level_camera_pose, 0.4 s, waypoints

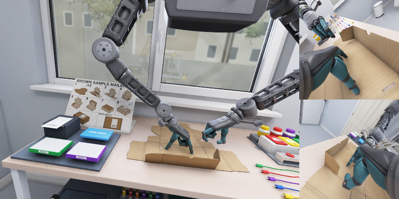R 317 332 538, -16 99 -1, -98 -16 -9, 30, tips 16 16 107, 16 78 108, 6 44 74, -10 41 66. L 182 399 562, 1 100 1, -99 0 15, 75, tips 14 14 122, 15 -108 123, 6 -44 75, -10 -40 66. Base. Camera 1230, 2 27 96, 100 -9 0
R579583384484599499402484491030t500500500i500500500m500500500r500500500 L545600391501600501401500515075t500500500i500500500m500500500r500500500 B500500500

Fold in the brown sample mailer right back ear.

R583585389483598498402483489029r500500499 L544604389500600500401500515060t509473506i505516505
